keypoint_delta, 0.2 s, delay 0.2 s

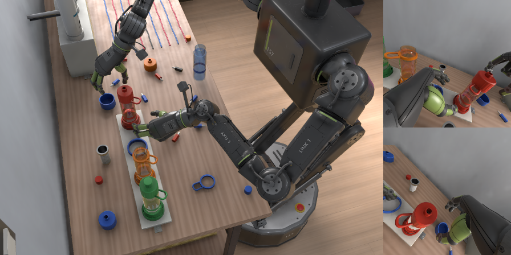R -255 960 864, 0 100 0, -88 0 -47, 65, tips 15 7 124, 23 87 126, 7 87 125, -10 40 66, -21 39 60. L -147 1010 755, -60 56 56, 68 0 73, 62, tips 15 -9 125, 24 -85 125, 6 -85 125, -10 -40 66, -21 -39 60. Base. Camera 1120, 0 81 58, 100 0 0

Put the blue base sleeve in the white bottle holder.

R462577538504500499493499501t500499500i500500500m500500500r500500500l500500500 L577499476445499462488499443t500500500i500499500m500500500r500500500l501500499 B500500500
